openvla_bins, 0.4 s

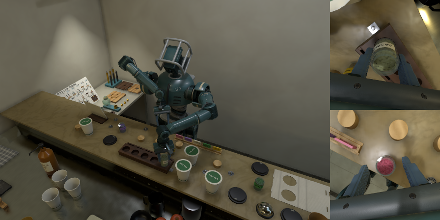R -14 91 1522, 9 96 27, -98 13 -16, 64. L -5 286 1294, 3 81 59, -97 16 -17, 47. Base. Camera 1063, -2 -81 -58

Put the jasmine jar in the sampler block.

128 128 128 128 128 128 149 128 142 138 128 128 128 87 128 128 128
